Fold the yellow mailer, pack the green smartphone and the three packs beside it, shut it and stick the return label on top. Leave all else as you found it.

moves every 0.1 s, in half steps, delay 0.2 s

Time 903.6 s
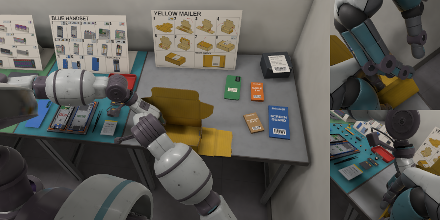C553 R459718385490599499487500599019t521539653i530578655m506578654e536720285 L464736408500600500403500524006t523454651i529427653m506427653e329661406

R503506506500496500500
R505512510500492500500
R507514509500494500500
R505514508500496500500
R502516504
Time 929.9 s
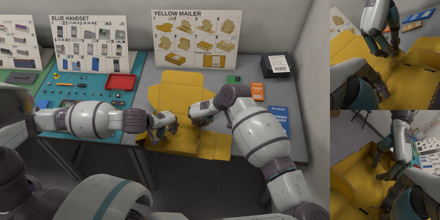C553 R519729407504598517403500523000t521547653i530565655m506567653e572680289 L481738400502600503432504427024t522464653i530420654m506420654e347693392

L498526500t501500501
hold
hold
L500524504502500500500t502502501
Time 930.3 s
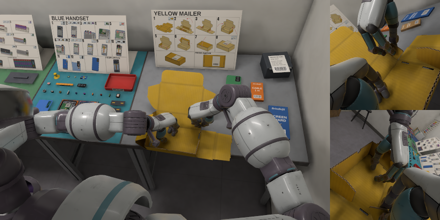C553 R518729406504598517403500523000t521547653i530565655m506567653e572681288 L481739399503600502432503427023t520463652i530420654m506420654e347693392

Lt502503501
R502498504 Lt502503502
R503498506
R503498506 Lt502503502
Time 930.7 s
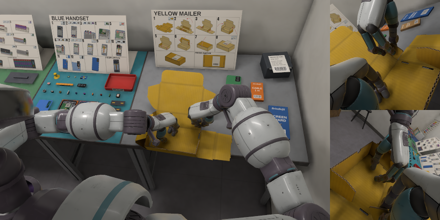C553 R519729406504598517403500523000t521547653i530565655m506567653e572681288 L481739399502600501432502427023t521463653i530420654m506420654e347693392

hold
hold
R499502490508500499500 L498530500
R496504478516500497500 L498534500t503504501
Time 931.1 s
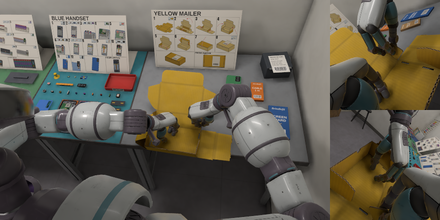C553 R519729407504598517403500523000t521547653i530565655m506567653e572681289 L482739399502600501432502427023t521463654i530420654m506420654e347693392

R498508472518500496500 L498536500
R496512472518500496500 L498540500
R496516474518500496500
R496520476518500496500 Lt503505501
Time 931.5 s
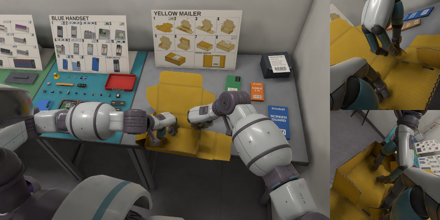C553 R518730403506596528403500523000t521547653i530565655m506567653e574679278 L481739399502600501432502427023t521463653i530420654m506420654e347693392

R498522476516500497500
R496522480514500497500
R499516488510500499500 L500538502t503506502
Lt502505501
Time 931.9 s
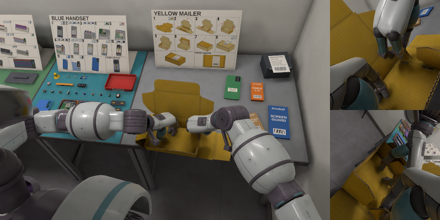C553 R517733398509591540403500523000t520548652i530565655m506567653e575678268 L481739399502600501432502427023t521463652i530420654m506420654e347693392

Lt502498500i500503499m500501499
Lt502494499i499505499m500502499
Rt506518494i499486494 L498532504t502492499i499506499
Rt507526490i499481492m501494498 L498502504504500498500t502497500i500501500m500499500
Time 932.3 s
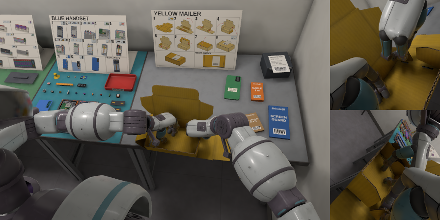C553 R516733397510589544403499523000t519548652i530565655m506567653e575677267 L481739399502600501432502427021t520462652i530421654m506422654e347693392

Rt507527489i499480491m501493498 L500468502504502498500t501502501i500496501m500496501e493486509
L500442500506510496500t500511502i500489501m500491501e485470517
Rm500493497 L494436497507520493500t500515502i500487501m500488501e473462518
L489448493505528492500t500515501i500487500m500488500e461464515
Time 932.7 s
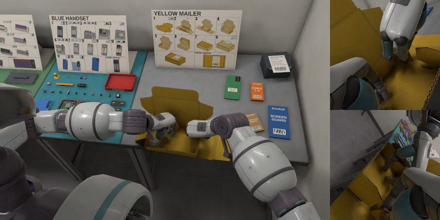C553 R517733397509590544403499523000t519548652i526565654m506567654e576677266 L481734399503600502430503428019t521461652i530422654m506420654e346690394

L488454495505532490500t500513500i500488500m500489500e455462512
L488458497505534490500t500512500i500488500m500489500
L488460497505534492500
L486464499503534490500t500505500
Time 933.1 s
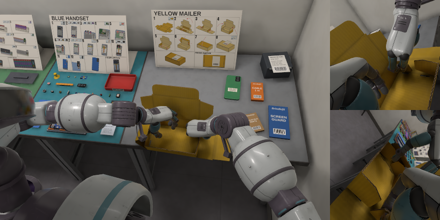C553 R517733397509590543403499523000t518548652i525565654m506567654e575677266 L479723398510599506417512445053t521478653i530405654m506405654e337682397

L482470504501536488500
L475478508501534486500
L471484513501534484500
L471488517499534484500
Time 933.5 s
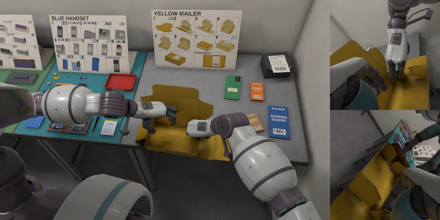C553 R517733397509590543403499523000t518548652i525565654m506567654e575677266 L476715398519598506407520469065t521485653i530399654m506399654e325672398

L471488519499534486500
L473490518499532486500e461428509
L473490516499530486500e469430511
L473492518499526486500e474454502
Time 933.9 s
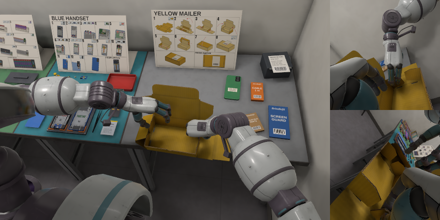C553 R517733397509590543403499523000t518548652i525565654m506567654e575677266 L470712401531595502405531494066t521485653i530399654m506399654e314659399

Rt509527489i503480491 L473496518497524486500e475496488
L473498516496522482500e473534470
L467508515496518476500e466564453
Ri493484493 L463516515494512472500
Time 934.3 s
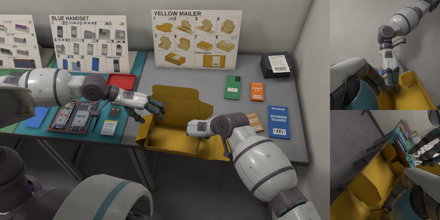C553 R517733397509590544403499523000t521548652i533564655m506567654e575677266 L465710404541591495410541512066t521485653i530399654m506399654e308657396

L461524513491506471500
L461524513493504468500
Rt507528488i494483491 L461528513493502468500
L461530513491502467500e490580427
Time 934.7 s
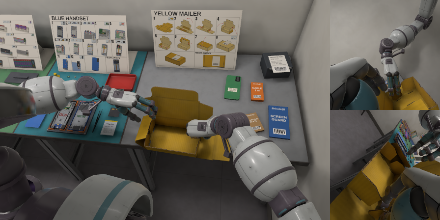C553 R517733397509590544403499523000t521548653i535564655m506567654e575677266 L458712407558581488421559517066t521485653i530399654m506399654e301674382

L471522509494502474500
L486510503
L500504500
Rt508527488i494481491
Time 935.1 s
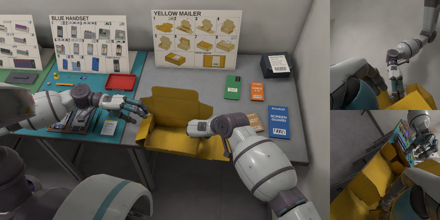C553 R517733397509590544403499523000t521548652i535564654m506567654e575677266 L451716409573567484435574515066t521485653i530399654m506399654e299686371

hold
hold
hold
hold
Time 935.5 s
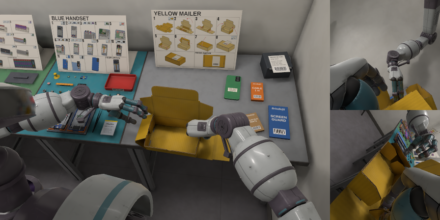C553 R517734397509590543403499523000t520549652i527565654m506567654e575677266 L451716409573567483435574515066t521485653i530399654m506399654e299686371

hold
L502530500497500492500
Rt510531486i502477490m501491495 L506560499497500486500e532576455
Rt510532485i502476489m501490495 L514564495497500488500e538576457
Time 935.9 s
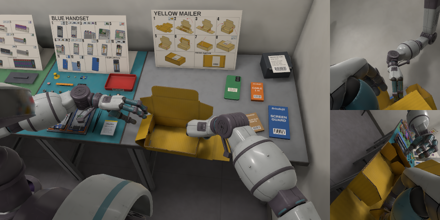C553 R517734397509590543403499523000t520549652i527565654m506567654e575677266 L451718409574565483437576515066t521485653i530399654m506399654e300688370

Rt510533485 L524546494t500499500i500501500m500501500e532544479
L530526493500500502500e524516502
L533516491501500508500t500497500i500502500e515498517
L534504493503500516500t500497500
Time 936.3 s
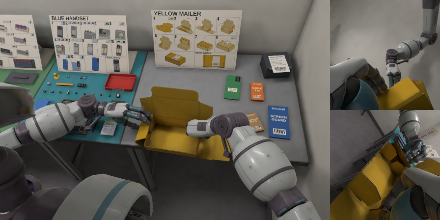C553 R517734397509590543403499523000t521548652i529565655m506567654e575677266 L456728408577561482440579514064t521484653i530400654m506400654e308700365

L532498493506500522500t500493500i500504500m500502500
L528498494506500524500
L522502494506500524500t500492500i500504500m500503500
L518504496506500522500t501493500i500504500m500503500
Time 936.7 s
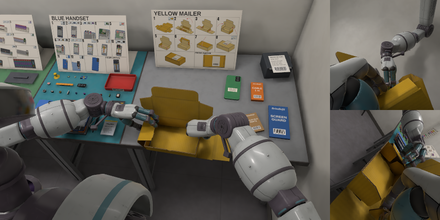C553 R516734397509590543403499523000t521548652i529565655m506567654e575677266 L462729406567572484430569516058t521481653i530403654m506401654e309693373

L514508497506500522500t501495500
L510510499506500524500t500496499m500503499e508444551
L508512499504500526500m500504499e513438555
L506514499504500528500t500498499i500505499e517438553
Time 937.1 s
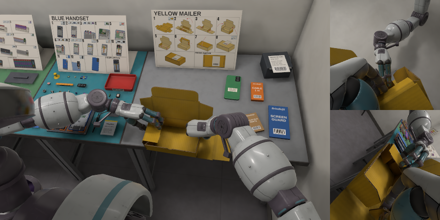C553 R517734397509590543403499523000t521548652i529565655m506567654e575677266 L465730406554583488419556519055t522477653i530403655m506401655e311682384

Rt507525490i499482492m500493496 L502516500506500526500t500499500e518444549
Rt502509498i500494498m500497499 L498516502504500518500t500499500i500505500m500506500e513464529
Rt501500500i501500500m501500500 Li500505500
Rt501500500i501501500m500501500 Lt500499500
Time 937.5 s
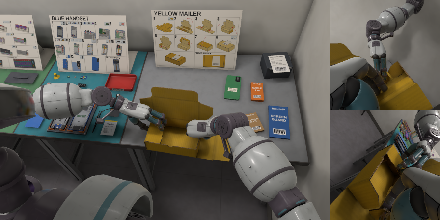C553 R517734397509590543403499523000t520548652i527565655m506567654e575677266 L466731405542590491412543521055t521475653i530401654m506399654e314671393

Rt501500500i500501500
Rt501500500i500501500m500501500
Rt501498500i501503500m500503500
R500502502t501493499i501509499m500508500
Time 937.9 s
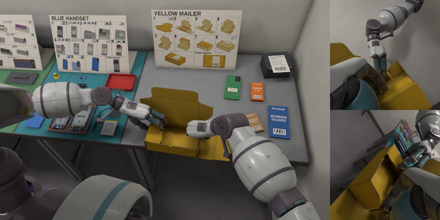C553 R517734397509590543403499523002t520546653i529567655m506569654e575677266 L466731406542590491412543521055t522475653i530401655m506398654e314672393

Rt501488499i501513499m500510500
Rt500488500i500513500m500511500
Rt500491501i500510501m500508501
Rt500496501
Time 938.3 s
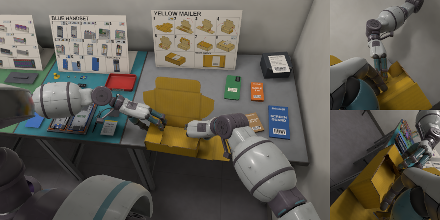C553 R517734397509590543403499523023t521535652i530579654m506579654e575677266 L466731406542590491412543521055t522475653i530401655m506398654e314672393

Ri500502500
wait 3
R500498502496500500500
R502484500484504503500
R502470498472510506500
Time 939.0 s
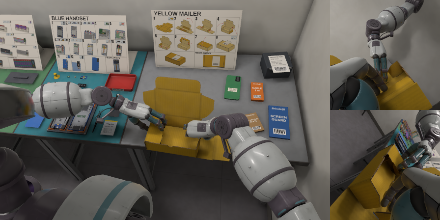C553 R517734397509590543403499523032t521531653i530584655m506584655e575677267 L466731406542590491412543521055t522475653i530401655m506398654e314672393

R502462498469516509500
R504462498469518511500
R506462496471522511500
R507462493473524510500
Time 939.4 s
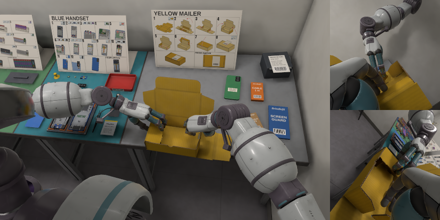C553 R517728395507597524405499531032t521531653i530584655m506584655e576676273 L466731406542590491412543521055t522475653i530401655m506398654e314672393

R509464493475524512500
R514468495475526514500
R517482492477526516500
R519494492477526518500
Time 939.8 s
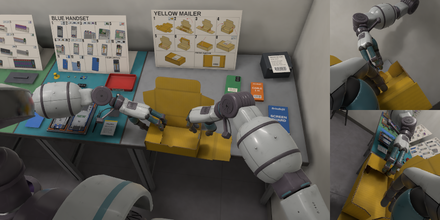C553 R518719392501600504412498548032t521531653i530584655m506584655e578673275 L466731406542590491412543521055t522475653i530401655m506398654e314672393

R521500492480524520500
R523502492480524520500
R525504490480526520500
R523506490480526520500
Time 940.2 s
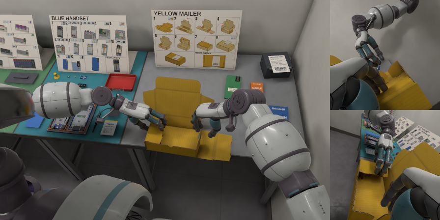C553 R522717389486598489424496565032t521531653i530584655m506584655e578671272 L466731406542590491412543521055t522475653i530401655m506398654e314672393

R523506490480524520500
R523506490482524520500
R523506490482526520500
R521508490482526520500e506488477
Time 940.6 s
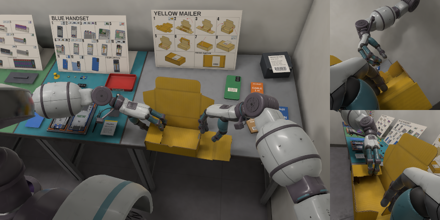C553 R526717386468592479438496578032t521531653i530584655m506584655e579670268 L466731406542590491412543521055t522475653i530401655m506398654e314672393

R518510494486524521500e504490476
R514514499490526525500
R512516503492528525500
R508520503494526525500
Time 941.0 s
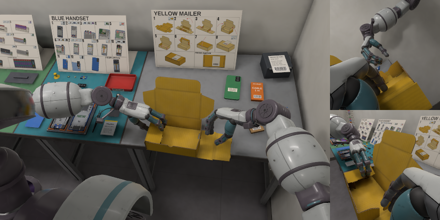C553 R529719384449583477455497589032t521531653i530584655m506584655e580668262 L466731406542590491412543521055t522475653i530401655m506398654e314672393

R506518503496526526500
R506520503496528526500
R506520503496528526500
R506520503496528526500
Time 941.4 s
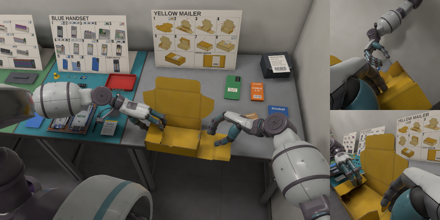C553 R530721385430570486475494597032t521531653i530584655m506584655e578671256 L466731406542590491412543521055t522475653i530401655m506398654e314672393

R504520504496528526500
R504520504496528524500
R504520504496528524500
R504520504496526526500
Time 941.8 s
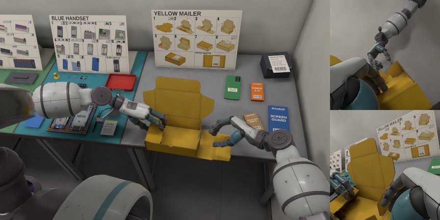C553 R531725386416555501497494600032t521531653i530584655m506584655e574676249 L466731406542590491412543521055t522475653i530401655m506398654e314672393

R502520502496526526500e477528470
R502518504496526524500
R502512502497516516500
R500506502499506506500
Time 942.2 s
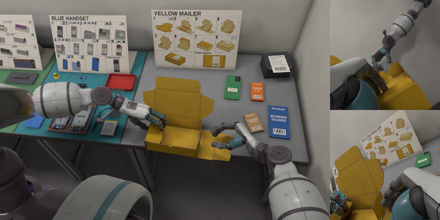C553 R532728387409538517518498598032t521531653i530584655m506584655e569682242 L466731406542590491412543521055t522475653i530401655m506398654e314672393

hold
hold
hold
hold
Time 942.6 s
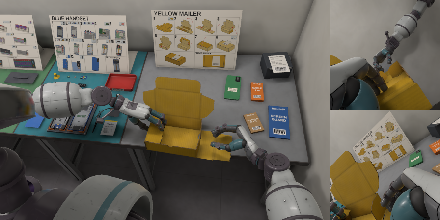C553 R532729387408534521523500597032t521531653i530584655m506584655e568683241 L466731406542590491412543521055t522475653i530401655m506398654e314672393

hold
R498504500
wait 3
Rt500497500i500503500m500504500
Rt500493500i500507500m500508500
Rt500490500i500510500m500510500
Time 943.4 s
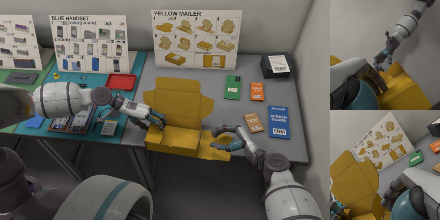C553 R531729387408534521523500597033t521531653i530585655m506585655e568683241 L466731406542590491412543521055t522475653i530401655m506398654e314672393

Rt500489500i500511500m500511500
Rt500489500i500511500m500511500
Rt500489500i500511500m500511500
Rt500489500i500511500m500511500
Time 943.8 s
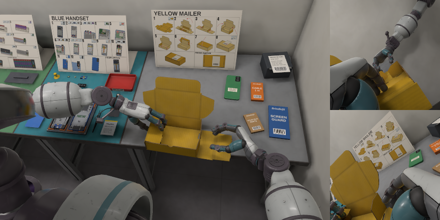C553 R531729387408534521523500597059t521519653i530598655m506598655e568683241 L466731406542590491412543521055t522475653i530401655m506398654e314672393

Rt500489500i500511500m500511500
Rt500488500i500511500m500511500
Rt500488500i500510500m500511500
Rt500489500i500510500m500511500
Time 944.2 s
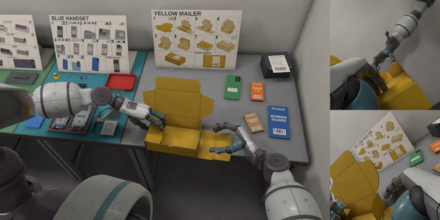C553 R531729387408534521523500597087t521505653i530612655m506612655e568683241 L466731406542590491412543521055t522475653i530401655m506398654e314672393

Rt500489500i500510500m500511500
Rt501490499i500510499m500510500
Rt501490497i500510497m500510498
Rt500490496i500510496m500511496
